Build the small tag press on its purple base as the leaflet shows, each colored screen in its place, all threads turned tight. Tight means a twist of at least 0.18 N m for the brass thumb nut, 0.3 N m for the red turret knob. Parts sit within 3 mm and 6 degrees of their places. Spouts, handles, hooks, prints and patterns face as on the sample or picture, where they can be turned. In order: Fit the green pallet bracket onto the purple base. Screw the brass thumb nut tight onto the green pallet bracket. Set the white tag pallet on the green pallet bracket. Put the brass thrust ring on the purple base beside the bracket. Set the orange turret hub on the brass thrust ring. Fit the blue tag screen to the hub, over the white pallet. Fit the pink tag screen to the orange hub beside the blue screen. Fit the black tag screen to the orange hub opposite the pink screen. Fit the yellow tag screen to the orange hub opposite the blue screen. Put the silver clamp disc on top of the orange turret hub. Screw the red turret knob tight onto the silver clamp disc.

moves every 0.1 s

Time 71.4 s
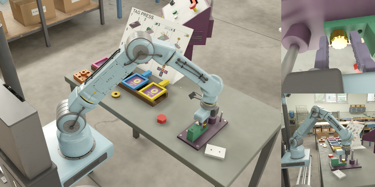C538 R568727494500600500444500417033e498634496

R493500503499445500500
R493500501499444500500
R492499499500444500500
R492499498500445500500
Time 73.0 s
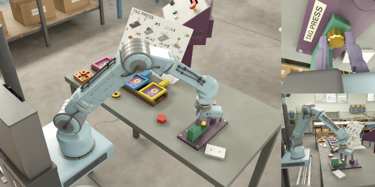C538 R562727491500600500597500477025e495631477

R503500507500556500500
R505500506500556499500
R506500505500557500500
R507500504500558500500
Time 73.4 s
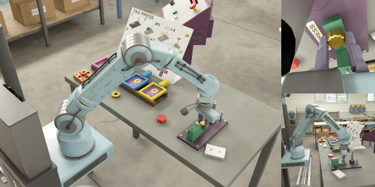C538 R563727493499600500556500417025e496631486

R507501502500556499500
R508501501500557499500
R507501499499557500500e504505515
R507501498499557500500e503505515
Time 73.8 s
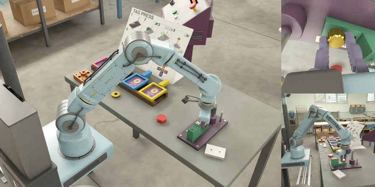C538 R566727494499600500464499407025e497633493

R506501497500557500500
R505501495499556500500
R504501495499556500500
R503501494499557500510
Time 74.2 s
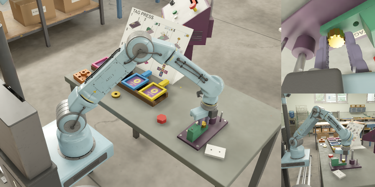C538 R568727492499600500411499455025e498635501

R502500495499541500508
R501500498500518500500
hold
R500500500
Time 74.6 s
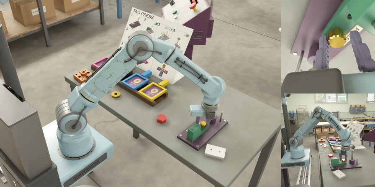C538 R569727491499600500400499501033e498636504

hold
hold
R501500503500475500500
R501500506500450500500
R499499507500443500500
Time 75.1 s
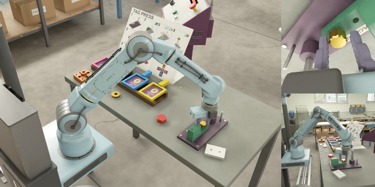C538 R569727492499600500407499464033e498635501

R496500507500442500500
R494500506500440500500
R493500504500442500500
R493500503500442500500
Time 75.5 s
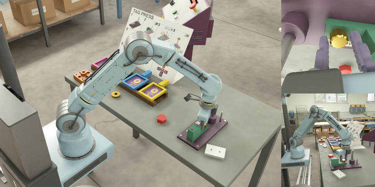C538 R567727494500600500470499405033e497633494

R492500500500442500500
R492500498500442500500
R492500497500442500500
R493500496500443500500
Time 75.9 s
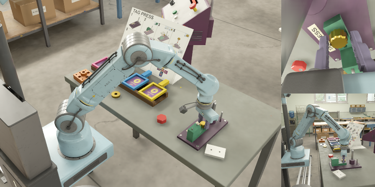C538 R563727494500600499555500416033e495631486

R495500494500444500500
R497500493500445501500
R498500493500448501484e500502477
R499500495500463500500
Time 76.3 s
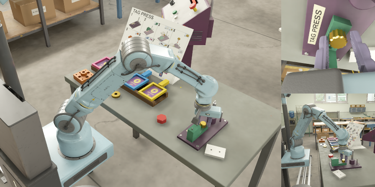C538 R562727491500600499599500485032e495631476

R502500497
R501500503500514500500
R502500506500540500500
R503500507500553500500
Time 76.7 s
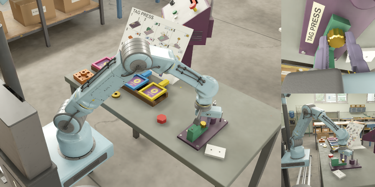C538 R562727491500600499596500471026e495631478

R504500507500557499500
R506500506500558499500
R507500505500559499500
R508500503500560499500
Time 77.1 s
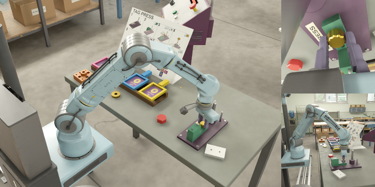C538 R564727493499600499550500414026e496631487

R508500502500560499500
R508500500500560499500
R508500498500560499500
R507500497500560499500
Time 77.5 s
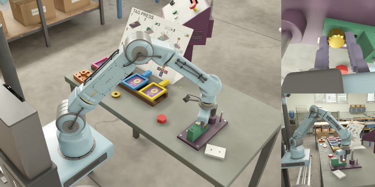C538 R566727494499600500464500407026e497633495

R506500495499560500500
R505500494499558500500
R503500493499559500500
R502500495499546500510
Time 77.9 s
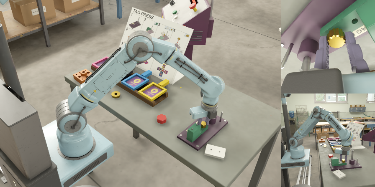C538 R568727491499600500402499482026e498636503

R501500497500522500507
hold
hold
hold
hold
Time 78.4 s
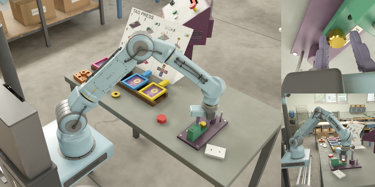C538 R569727490499600500400499501033e499636504

hold
R501500504500475500500e500497490
R501500507500450500500e500495483
R499499506500443500500e498495483
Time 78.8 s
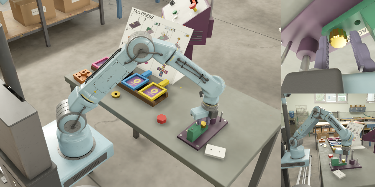C538 R569727492499600500411499454033e499635501

R496500507500443500500e497495484
R494500506500442500500
R493500504500442500500
R492500502500441500500
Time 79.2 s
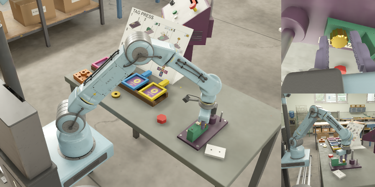C538 R567727494499600499469499405033e497633493

R492500500500441500500
R492500498500442500500
R493500497500442500500
R494500496500443500500
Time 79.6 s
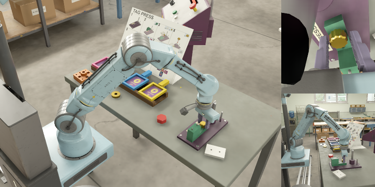C538 R563727494500600499564499423033e495631485

R494500495500444500500
R496500493500446501500
R498500492500448501484
R500500495500462500500
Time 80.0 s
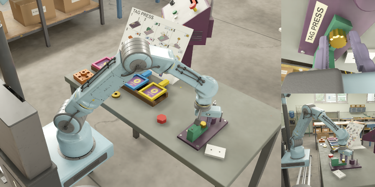C538 R562727491500600499600500492029e495631477

R502500498
R502500502500514500500
R502500505500540500500
R503500506500553500500e501499515
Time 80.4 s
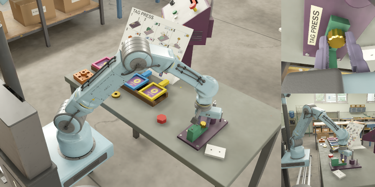C538 R562727492500600499592500461026e495631478

R504500506500556500500
R505500505500558499500
R506500504500559499500
R507500503500559499500
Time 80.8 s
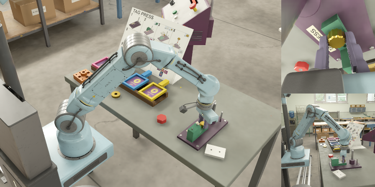C538 R564727494499600500528500404026e496631486

R507500501500559499500
R507500500500558500500
R507500498500559500500
R506500497499559500500
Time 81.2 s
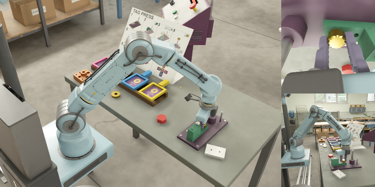C538 R567727493499600500443500418026e497633495

R505500496499559500500
R504500495500559500500
R503500494500559500500
R502500495500544500510
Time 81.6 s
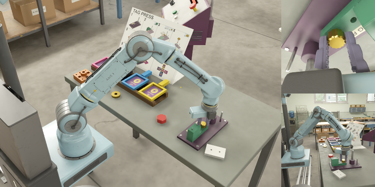C538 R569727491499600500400499491026e498636503

R501500498499521500507
hold
R499500499500500500500
hold
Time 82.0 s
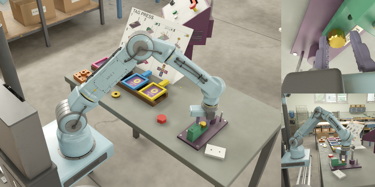C538 R569727490500600500400500501033e499636504

R500500500
hold
hold
hold
R501500503500475500500
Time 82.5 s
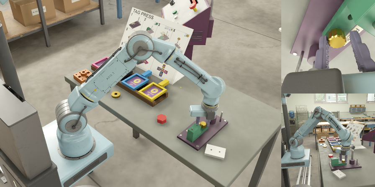C538 R569727491500600500400500501033e499636504

R501500507500450500500
R499500507500442500500
R496500507500442500500
R494500505500441500500
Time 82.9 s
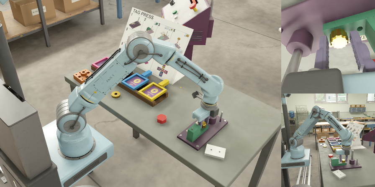C538 R568727494500600500431499428033e498634498

R493499504500441500500
R493500502500441500500e497495479
R492500501500443501500e497495479
R492500498500441500500e496495479
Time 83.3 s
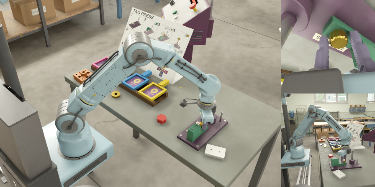C538 R565727495499600500513500401033e497632489

R492500497500441500500e496496480
R493500495500443500500e497498480
R495500495500444500500e498499480
R496500493500445500500
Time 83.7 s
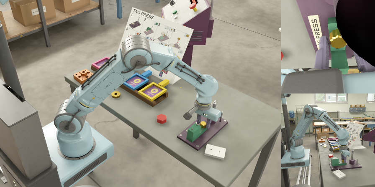C538 R562727493500600499585500447033e495631480

R498500493500447500484
R500500495500463500500
R502500498
R502500502500514501500
